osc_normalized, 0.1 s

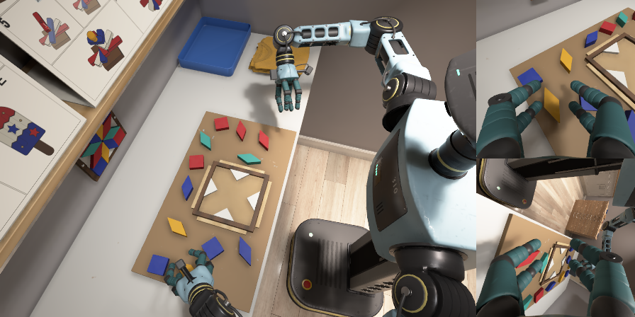R 359 -304 1003, -24 78 -58, -29 51 81, 42, tips 19 -29 131, 19 29 131, -19 29 131, -19 -29 131. L 561 237 957, 54 -48 -69, -67 -74 -1, 42, tips 19 29 131, 19 -29 131, -19 -29 131, -19 29 131. Base. Camera 369 332 1743, 13 -48 -87, -98 -20 -4

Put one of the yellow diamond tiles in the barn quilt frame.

[0.039, 0.010, 0.000, -0.035, -0.103, 0.111, 0.24, 0.000, 0.000, 0.000, 0.000, 0.000, 0.000, 0.000, 0.000, 0.000, 0.000, 0.000, 0.000, 0.013, 0.001, -0.032, -0.009, -0.003, 0.008, 0.24, 0.000, 0.000, 0.000, 0.000, 0.000, 0.000, 0.000, 0.000, 0.000, 0.000, 0.000, 0.000, 0.000, 0.000, 0.000]
